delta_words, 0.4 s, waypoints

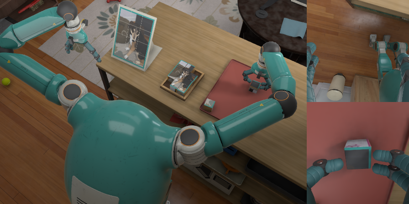R 425 1147 783, 0 100 -1, 87 0 -49, 42, tips 0 -30 130, 12 29 131, -12 29 131. L -343 948 829, 0 100 0, 90 0 -43, 126, tips 0 75 145, 12 -74 147, -12 -74 147. Base. Camera 1191, -4 85 52, 100 5 0

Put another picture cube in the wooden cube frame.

R down 5 tipaway 0 close 2t500504500i500498500m500498500 L right 0 tipaway 0 B500500500
